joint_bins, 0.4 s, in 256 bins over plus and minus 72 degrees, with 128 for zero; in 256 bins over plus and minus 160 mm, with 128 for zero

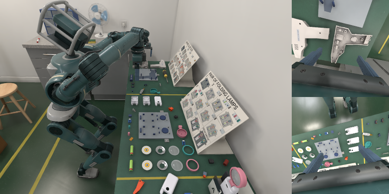R joints 136 26 -104 90 -49 97 -118, 406 -94 284, 0 0 -100, 0 100 0, 110. L joints 116 63 -120 49 103 -92 72, 475 605 107, 1 -1 -100, -100 1 -1, 110. Torso joints 263. Base. Camera 411 -849 695, 5 79 -61, 100 -3 4

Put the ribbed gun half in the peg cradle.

128 128 128 128 128 128 128 255 128 127 128 127 127 127 129 255 129 128 128 128
